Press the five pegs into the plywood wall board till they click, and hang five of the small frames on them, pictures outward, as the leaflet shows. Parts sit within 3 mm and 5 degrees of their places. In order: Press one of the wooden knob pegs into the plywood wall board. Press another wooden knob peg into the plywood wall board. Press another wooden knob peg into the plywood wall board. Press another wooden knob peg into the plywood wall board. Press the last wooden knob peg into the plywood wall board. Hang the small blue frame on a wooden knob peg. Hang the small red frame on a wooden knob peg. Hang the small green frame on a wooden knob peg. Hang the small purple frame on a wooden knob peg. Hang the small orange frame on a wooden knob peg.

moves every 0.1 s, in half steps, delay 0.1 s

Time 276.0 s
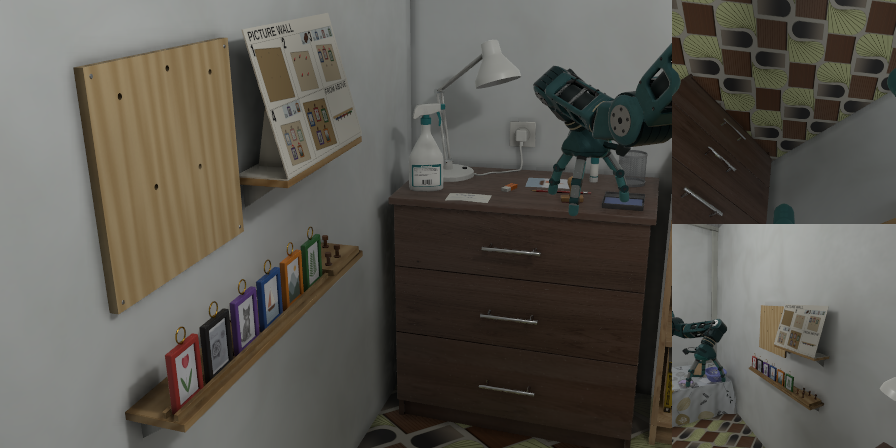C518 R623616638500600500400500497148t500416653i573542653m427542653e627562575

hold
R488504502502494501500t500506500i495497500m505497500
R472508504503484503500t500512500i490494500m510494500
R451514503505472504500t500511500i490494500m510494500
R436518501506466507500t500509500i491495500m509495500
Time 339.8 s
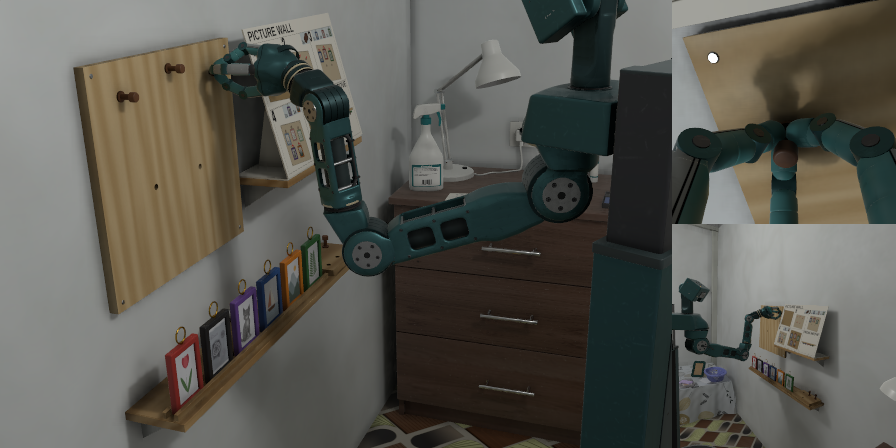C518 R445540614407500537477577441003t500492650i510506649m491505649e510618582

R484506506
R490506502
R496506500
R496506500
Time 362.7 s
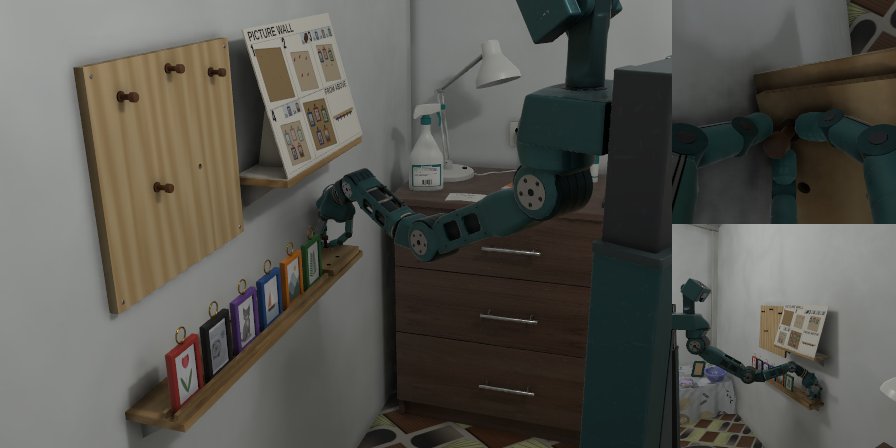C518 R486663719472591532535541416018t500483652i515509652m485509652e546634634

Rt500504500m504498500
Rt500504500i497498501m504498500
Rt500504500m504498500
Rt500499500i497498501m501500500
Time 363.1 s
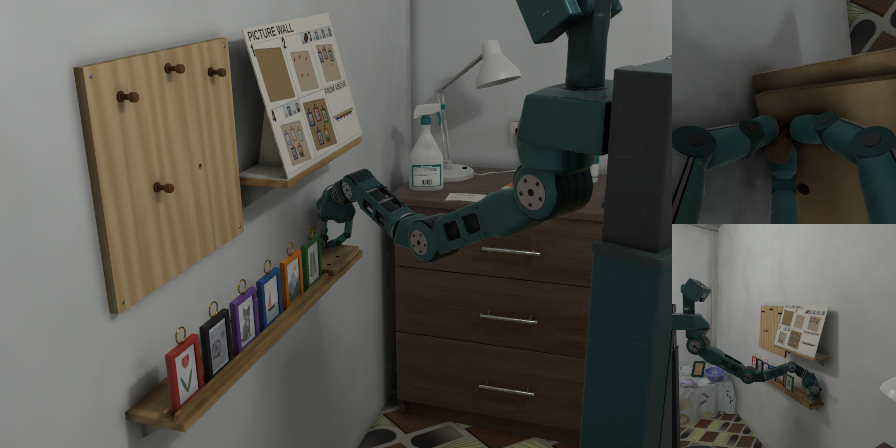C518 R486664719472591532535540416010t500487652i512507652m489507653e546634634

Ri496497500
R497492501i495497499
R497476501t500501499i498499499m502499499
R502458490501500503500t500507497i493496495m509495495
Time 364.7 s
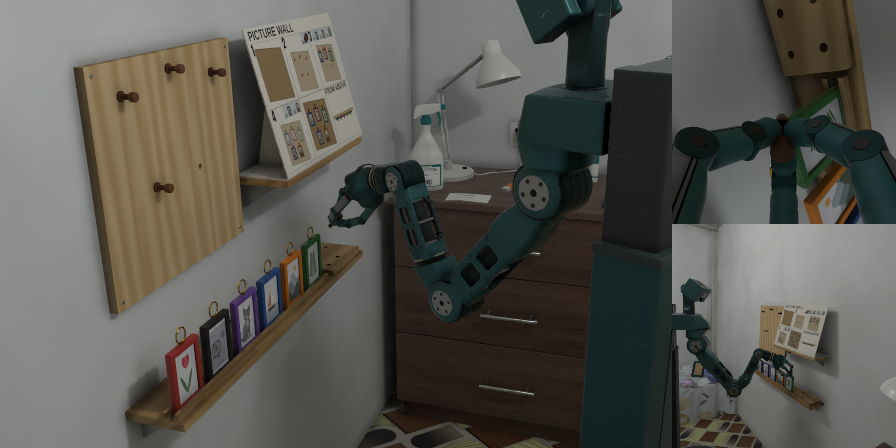C518 R494632669438570536513554417003t500489652i508505651m492505652e554660609

R470464392500500526500
R465466394500500526500
R461468397500498526500
R459468398500498526500t500509495i488493493m512493492
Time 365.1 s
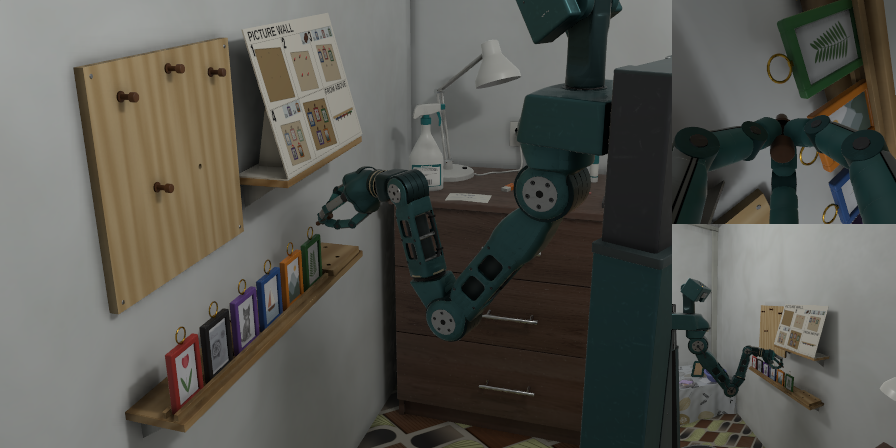C518 R488625647427557537502556417003t500489652i508505651m492505652e551663597

R456466399500500526500t500507496i491495495m510495494
R456464399500500526500
R455460401502498525500
R453454406502498525500t500508496
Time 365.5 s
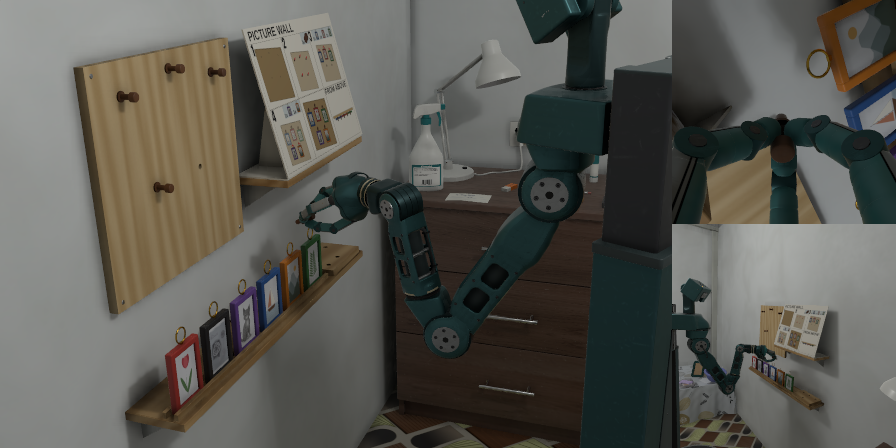C518 R479617627417543537492556418004t500488652i508505652m492505652e548664584

R450446414502498527500
R447440421502498527500
R443432428502496527500
R440426438501496529500
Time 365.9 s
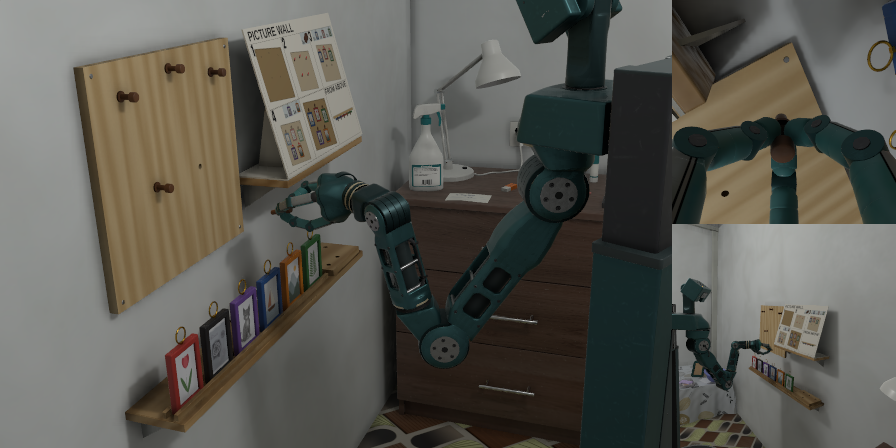C518 R469605609411526536483555418004t500488652i508505652m492505652e541660573

R438422446501498529500
R435422453502498527500
R433422459502498527500
R437438475500498520500i490494494m511494494
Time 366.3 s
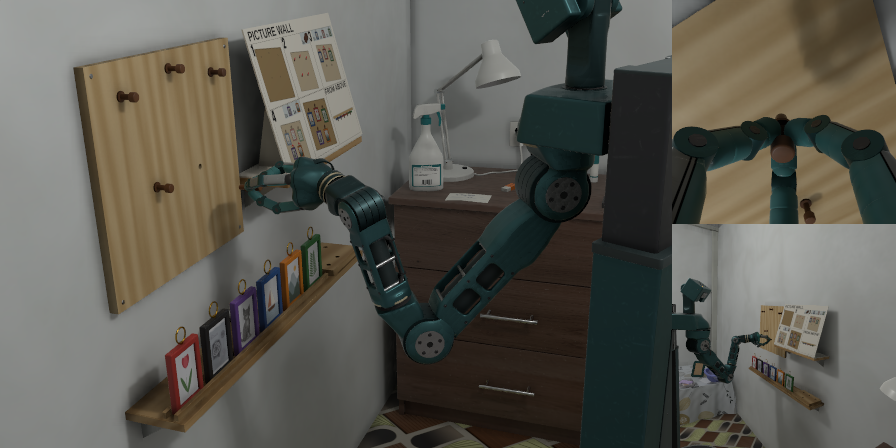C518 R456589598407508535474552419004t500488652i508505652m492505652e531652567

R443464496502498512500i491494494m510495494
R459488509500498504500t500509495i489494493m512494493
R479498509t500509496i490494494m511494494
Rt500508496i491495495m510495494
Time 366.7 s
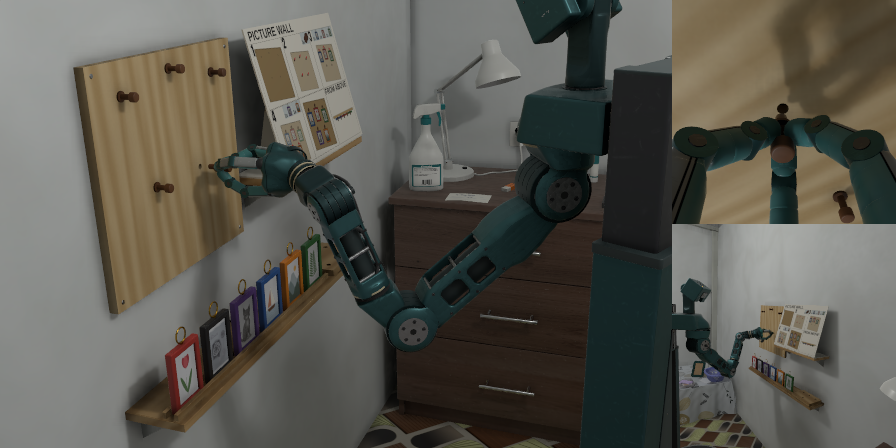C518 R445582597406501534471550418004t500488651i508505652m492505652e527647567

hold
hold
hold
hold
R502500501
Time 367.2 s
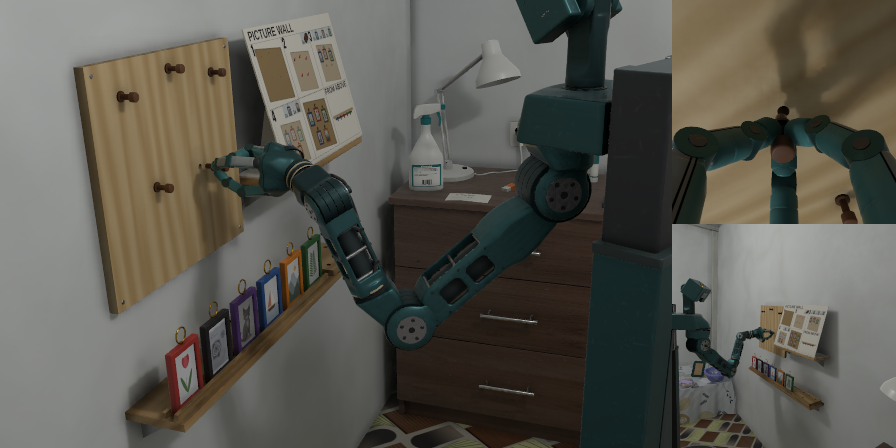C518 R445582597406501534471550418004t500488652i508505652m492505652e527647567

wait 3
R494502500
R487504501
R483502504
R484500506
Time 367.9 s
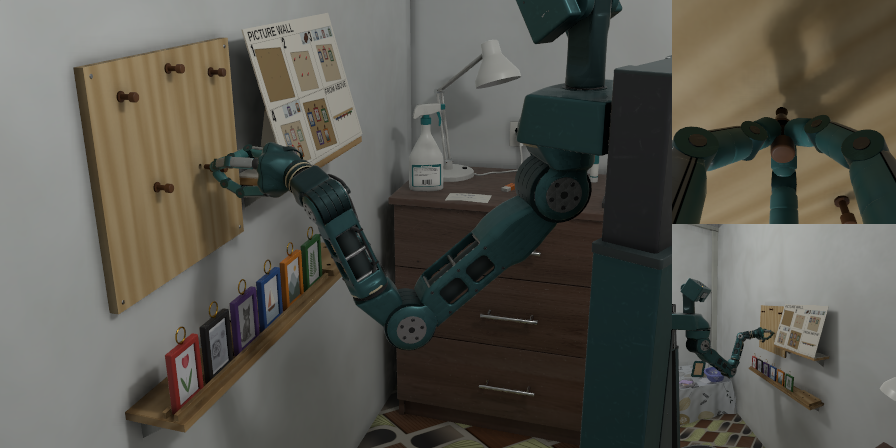C518 R443583597406501534471550418004t500488652i508505652m492505652e526647567

R486500507
R487502505
R492500503
Rt500509496i490494494m511494494
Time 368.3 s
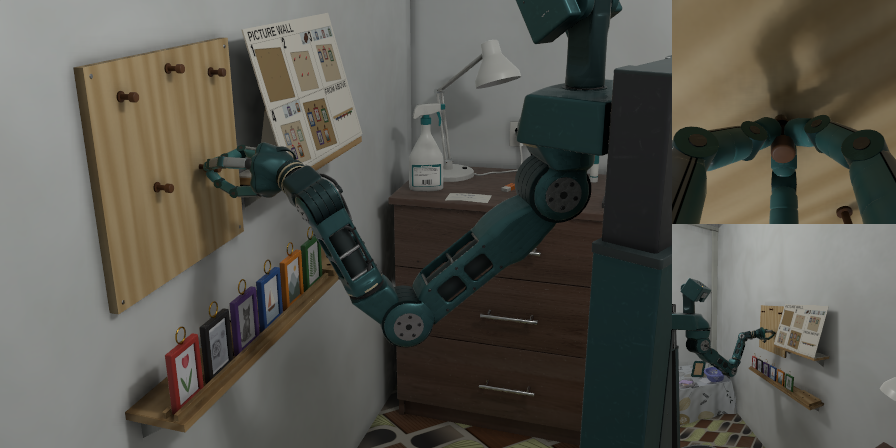C518 R441583598406501534471550418004t500489651i508505652m492505652e526646568

Rt500510495i489493493m512493493
Rt500511494i487492492m514493491
Rt500512494m515492491
R494502504m515492491
R490500504i486492491m515492491
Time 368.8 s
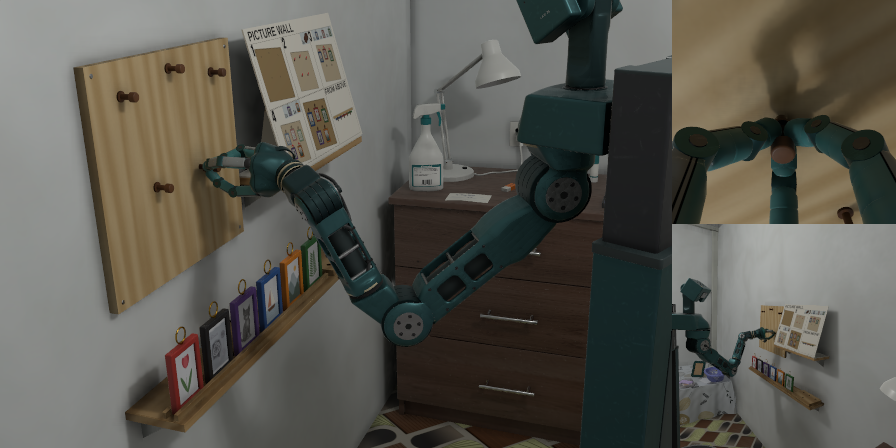C518 R441582598406501534471550418003t500489651i508505652m492505651e525646568

R483500508
R476502510
R476502510
R474502511
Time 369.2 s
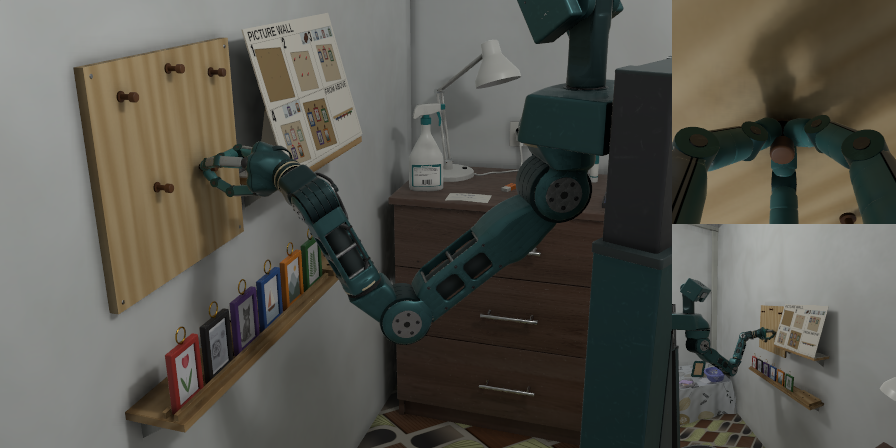C518 R439582599406501534471550418003t500489651i508505651m492505651e525645569

R476502510
R482502507
R487502505
R495502502
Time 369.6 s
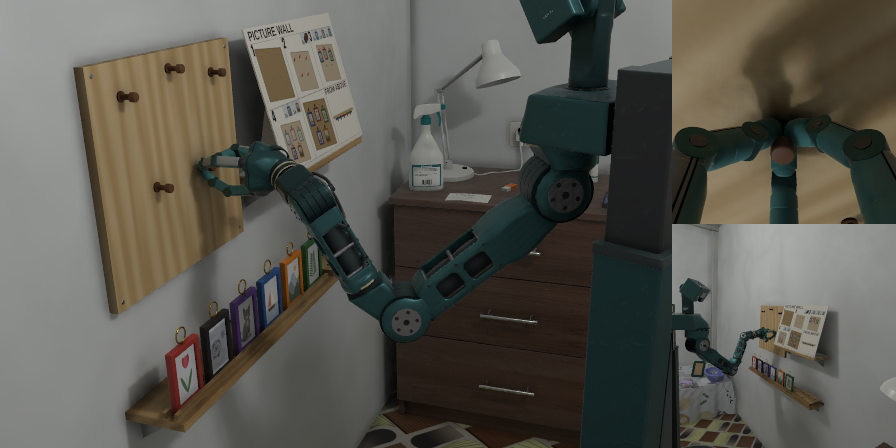C518 R438582599406501534471550418003t500489651i508505651m492505651e524645569

R503502499
R508502497
hold
R507500499t500510495i487493492m513492491
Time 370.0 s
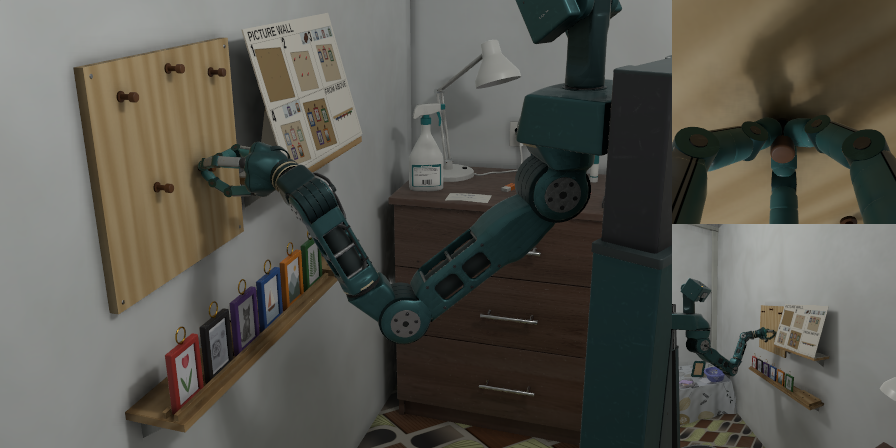C518 R439583599406501534471550418004t500489652i508505651m492505652e525645569

Rt500511494i486492491m515491490
R505500498
Rt500508496i489494494m511493493
Rt500503499i496498498m504498498
Rt500499500i501500500m499500500
Rt500499500i501501500m499501500
Rt500498499i502501499m499501499
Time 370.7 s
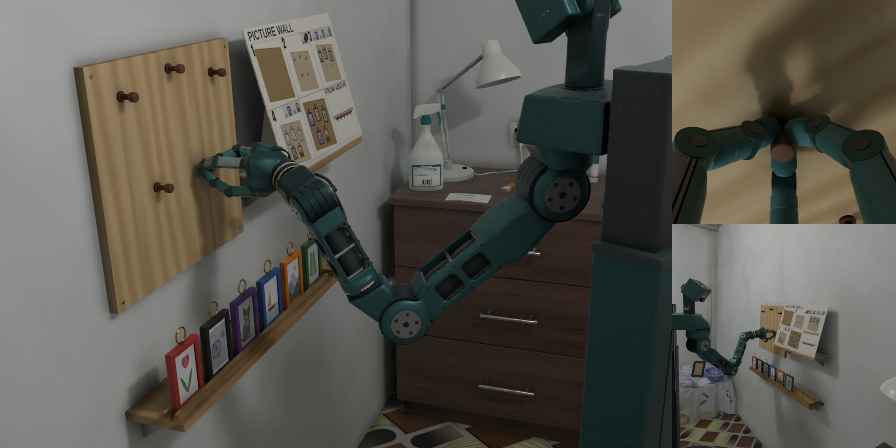C518 R439583599406501534471550418007t500487652i509505652m490506652e525645568

Rt500498499i502501499m498501499
Rt500495500i506503500m494503500
Rt500488500i512507500m488507500
Rt500484501i515509501m484509501
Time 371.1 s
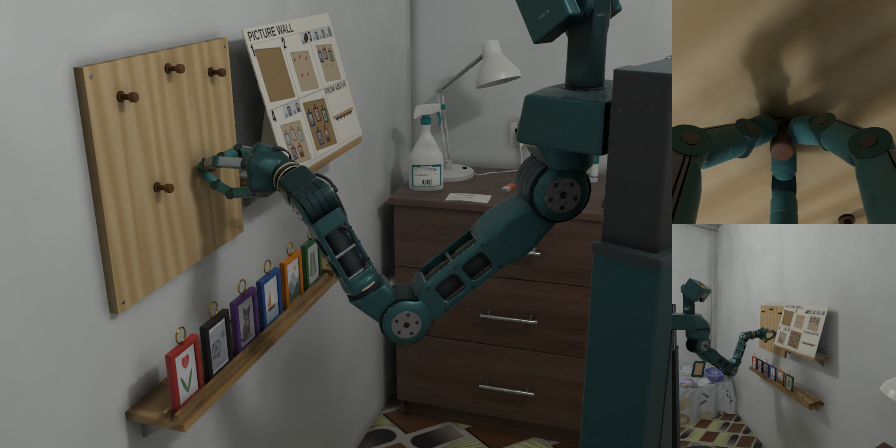C518 R439583599406501534471550418015t500483652i513507652m487508652e525646568

Rt500482501i517510501m484509501
Rt500482501i516509501m484509501
Rt500482500i516509500m484509500
Rt500482500i516509500m484509500
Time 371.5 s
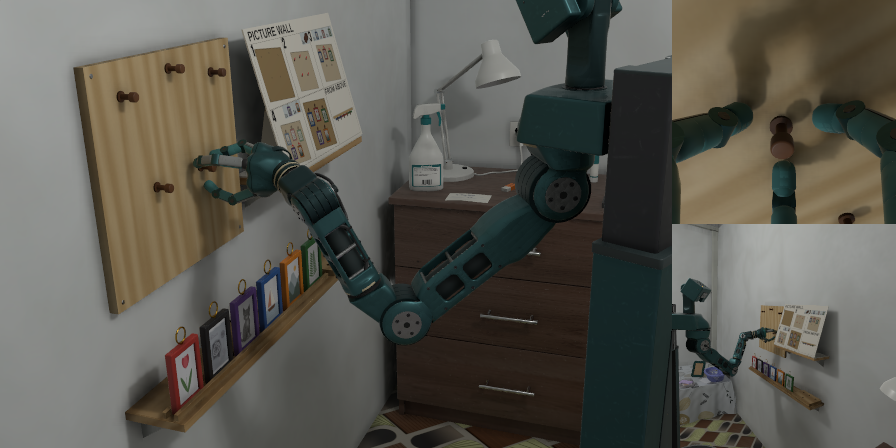C518 R439583599406501534471550418064t500458653i534520653m466520653e525646568

Rt500482500i517510500m484510500
Rt500486500i515508500m486508500
hold
hold
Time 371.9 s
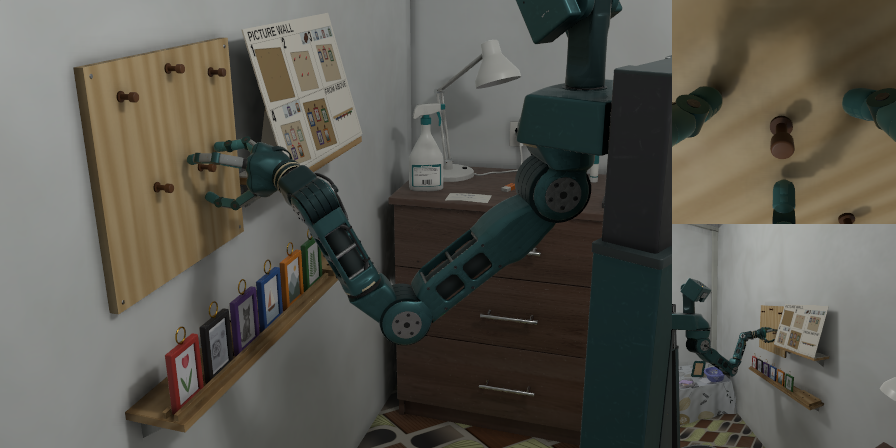C518 R439583599406501534471550418101t500440653i550529653m450529653e525646568

hold
R504500500
R521500491
R541504485499500502500
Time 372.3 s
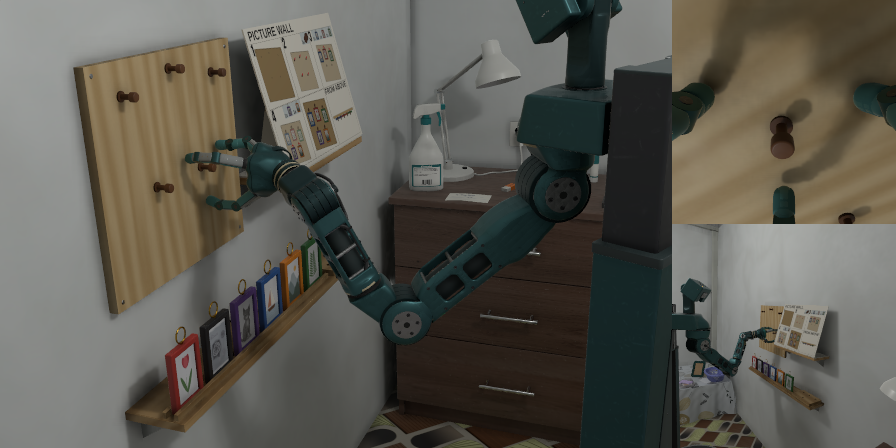C518 R440583599406501534471550418106t500439653i553531653m447530653e526646568

R550520489491500505500
R552540500481500509500
R545558511474498515500
R538570518468498519500
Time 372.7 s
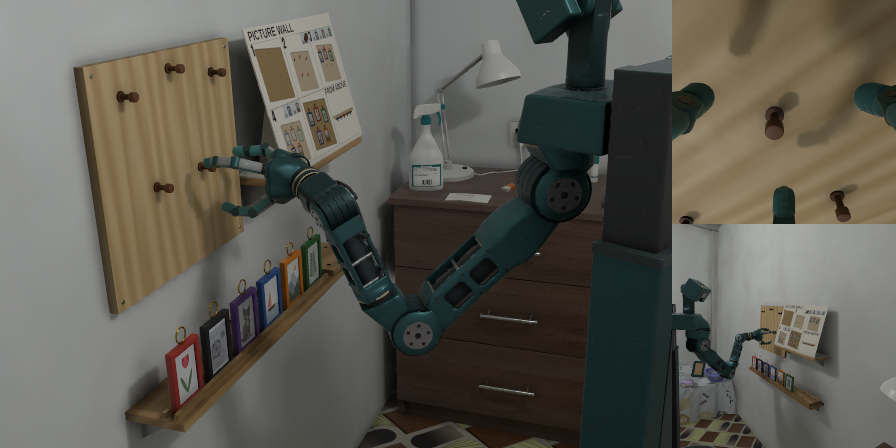C518 R450588597406500533469541414106t500439653i553531653m447530653e533654567

R536574522466498518500
R536574522466498518500
R537574520466498518500
R537574520466498518500
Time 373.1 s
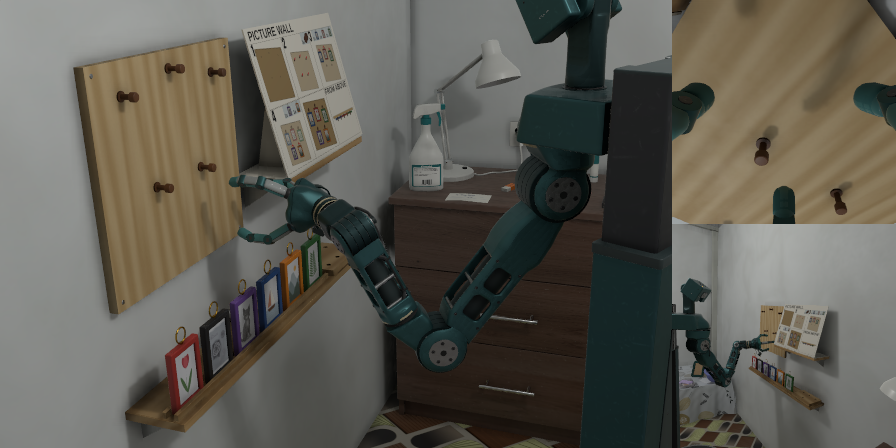C518 R458603601405494532467516407106t500439653i553531653m447530653e546664570

R535574519466498518500
R535574521468500519500
R535574521466500518500
R535574519466498518500
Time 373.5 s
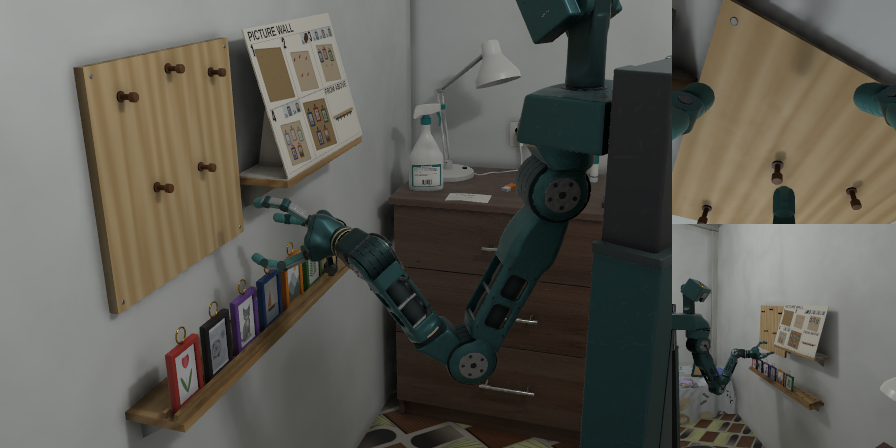C518 R466620606406489533468486406106t500439653i553531653m447530653e560671573

R533574518466498518500
R530576521466498518500
R526576522466498518500
R517572522469498517500
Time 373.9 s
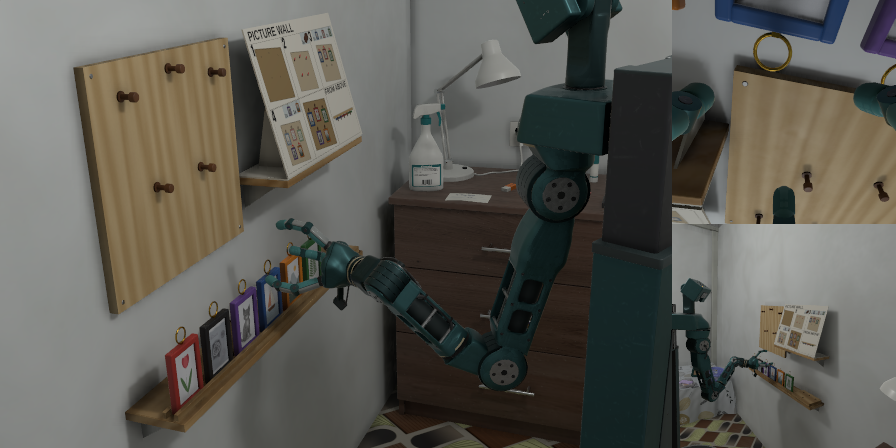C518 R471633610407485534473463411106t500439653i553531653m447530653e575675574

R493546521480500511500
R472522521
R473504512497500501500
hold
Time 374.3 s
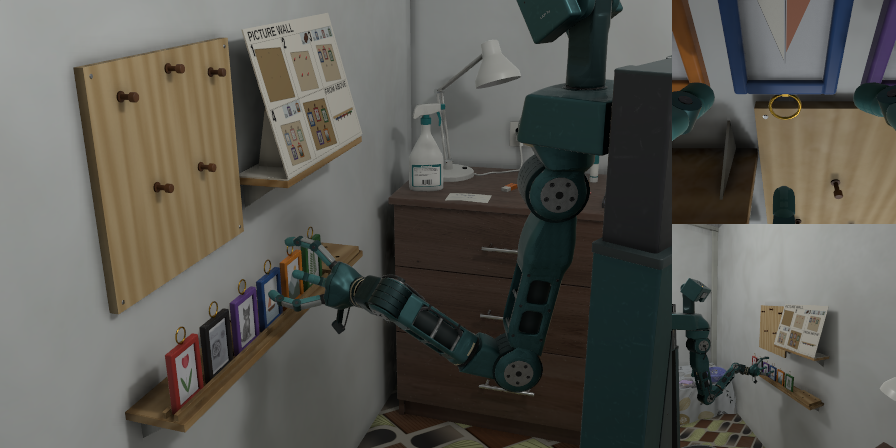C518 R469641614408482536476451416106t500439653i553531653m447530653e575675575

hold
hold
hold
R486500503
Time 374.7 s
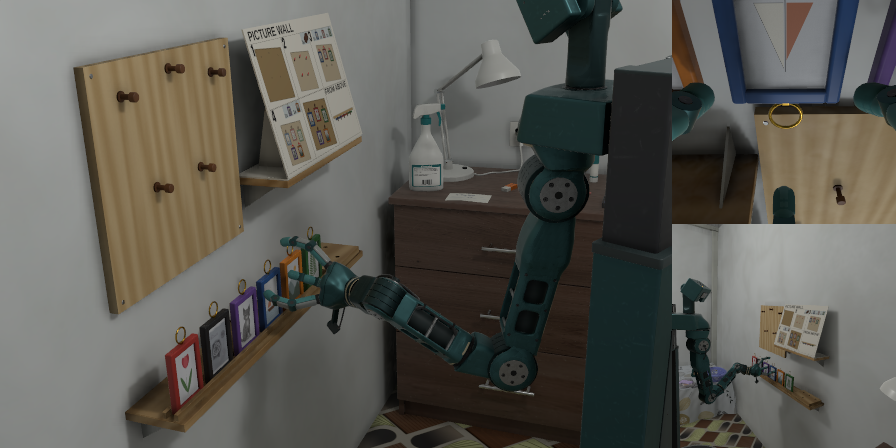C518 R469641614408482536477450416106t500439653i553531653m447530653e575675575

R474498506
R467498510
R471500512
R482500507
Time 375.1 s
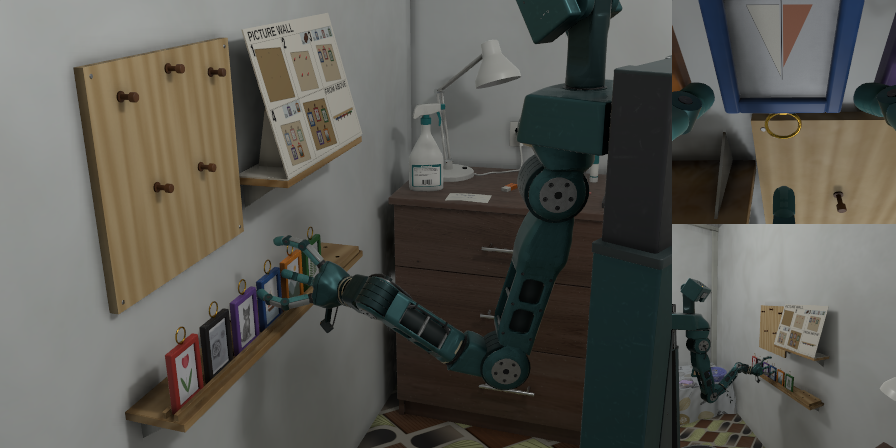C518 R464641615408482536477451416106t500439653i553531653m447530653e570674576

hold
hold
hold
Rt500506500i496498500m503498500
hold
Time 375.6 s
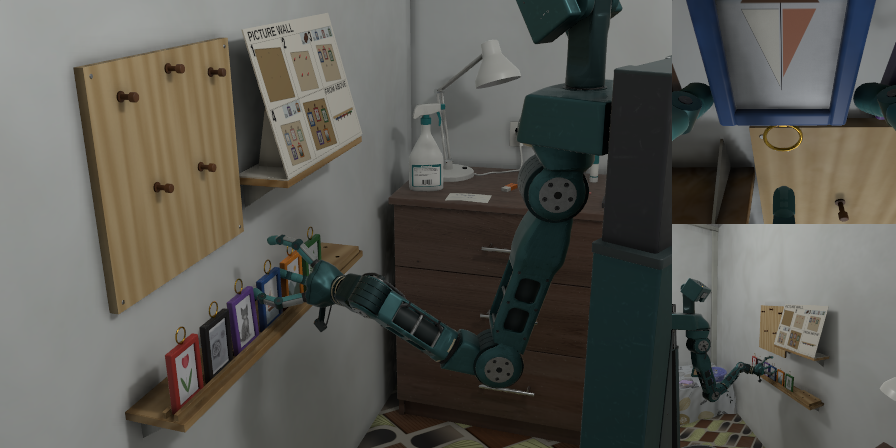C518 R462641616408483536477451416106t500439653i553531653m447530653e569673576

Ri496498500m503498500
Ri496498500m504498500
Rt500498500i498499500m502499500
Rt500502500i493496500m506497500
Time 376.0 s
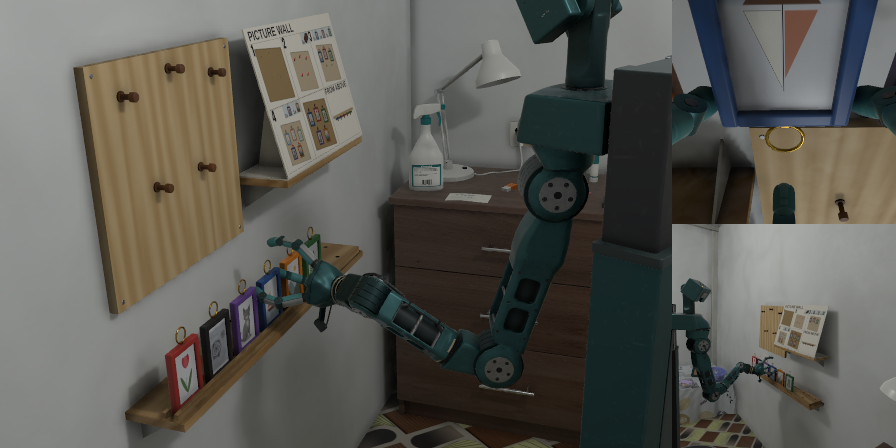C518 R462641616408483536477451416097t500443653i549528653m452528653e569673576

Rt500507499i490494499m510494499
Rt500509499i490494499
R500490500t500513499i488493499m510494499
R503472499t500510499i489493499m505497499
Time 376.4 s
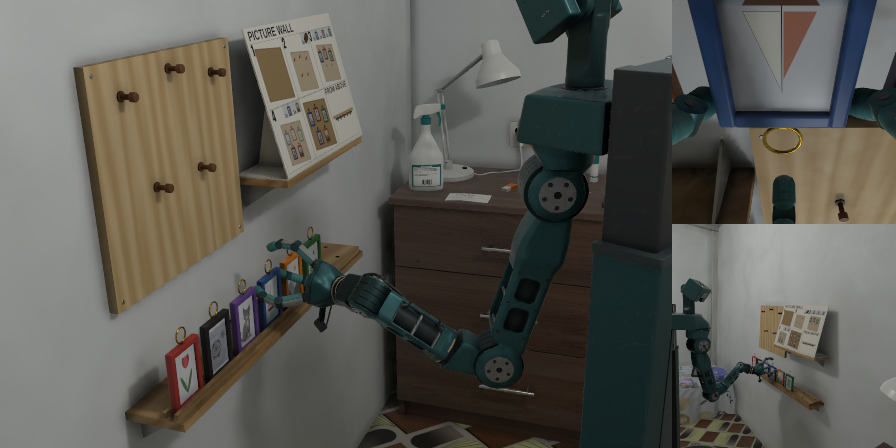C518 R462641616408483536476451416087t500444652i547527652m461522652e569673576

R514458493t500508500i492495500m501500500
R535454484t500506500i494496500m496502501
R543444470t500505500i495496500m494503501
R536424456t500504500i496496500m495503501
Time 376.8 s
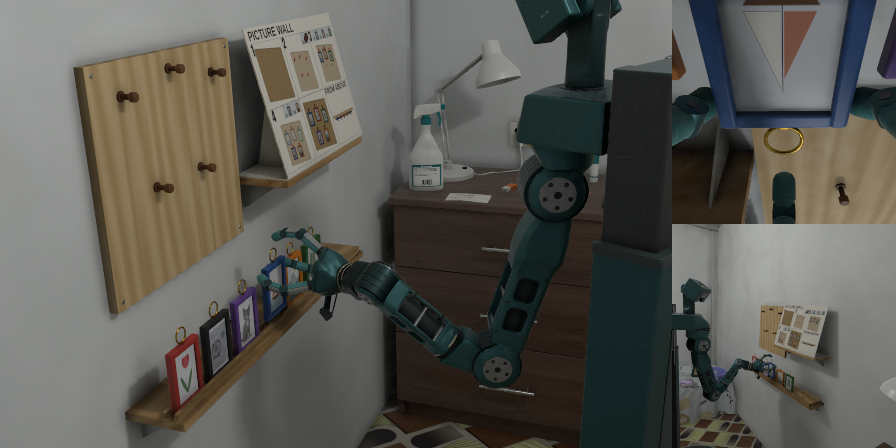C518 R468631613408483536476450416088t500444652i548528653m461523652e568673575

R513408445t500503500i496497500m496502500
R490406437i497497500m497502500
R473408434i497497500
R467410434502500501500t500503500i497497500m498501500
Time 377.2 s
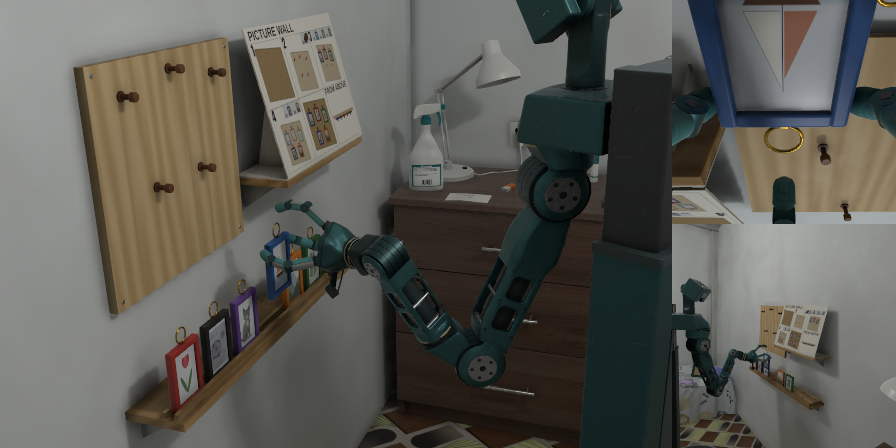C518 R468613601408483536476450416091t500444652i548528653m457525653e554668570

R463412434i497497500
R459414433i496497500
R456414434500498500500t500505500i494496500m502499500
R456414434t500506500i493495500m503498500
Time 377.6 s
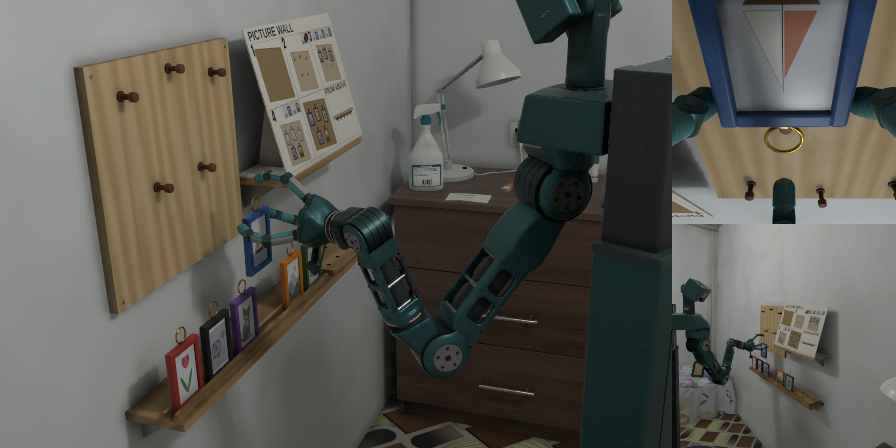C518 R460595587408483536476451416092t500444652i548528653m456525653e537656560

R456416434i493494500
R456416434t500505500i494495500
R457416436t500504500i495496500m499500500
R457416436t500503500i496496500m498501500
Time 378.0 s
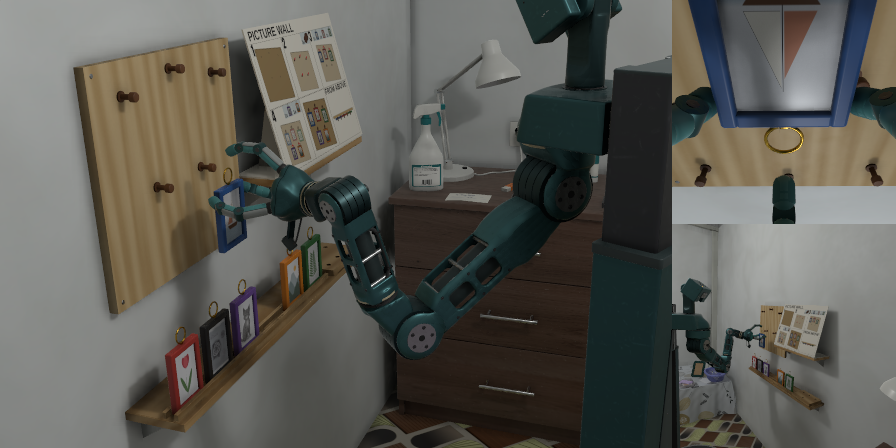C518 R451578574408483536476451416090t500444653i548528653m458524653e525639549

R456416436i496497500
R456416436t500503500i497497500m498501500
R458416435i497497500m498501500
R458416435i497497500
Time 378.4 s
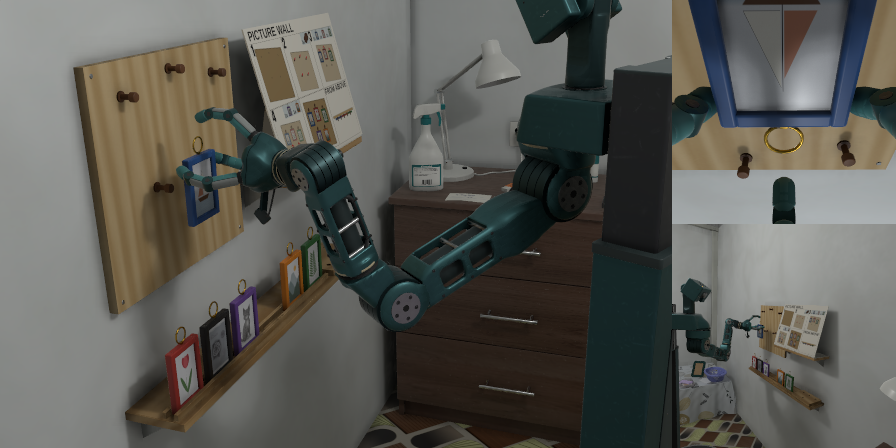C518 R441561561408483536476451416092t500444653i548528653m456525653e518620539

R459414437t500504500i495496500m501500500
R459414437t500506500i493495500m503498500
R459430452t500507500i492494500m504498500
R457458478t500506500i493494500
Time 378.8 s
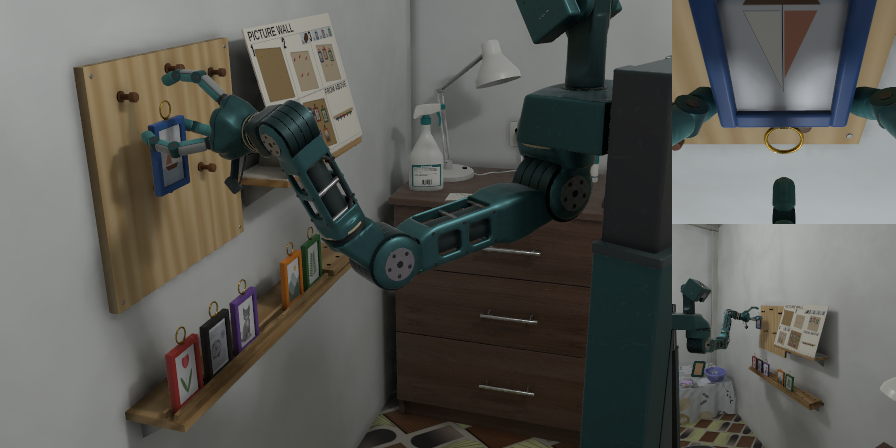C518 R432543548408483536476451416090t500444653i548528653m458524653e516599532

R463484500t500505500i494495500m501500500
R478496506t500504500i495496500m498501500
Rt500503500i496496500
Ri496497500m497502500
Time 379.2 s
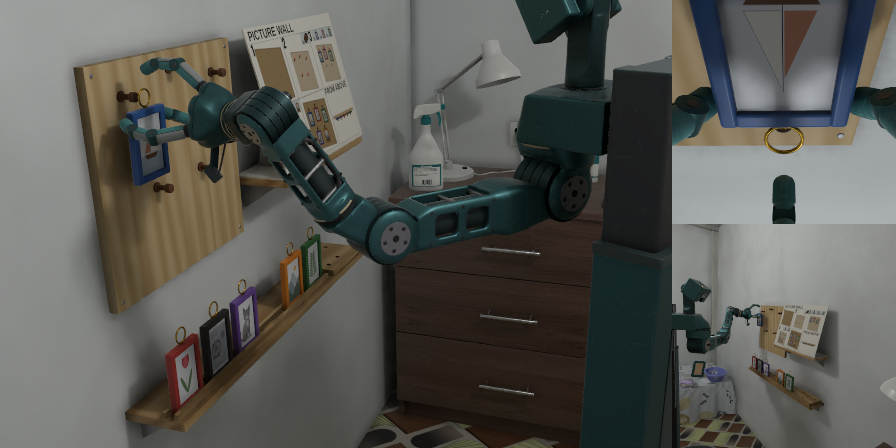C518 R428542548408483536477451416090t500444653i548528653m458524653e515593534

Rt500503500i497497500
Ri497497500
R499500502t500504500i495496500m501500500
R497500503t500507499i492494499m503498499
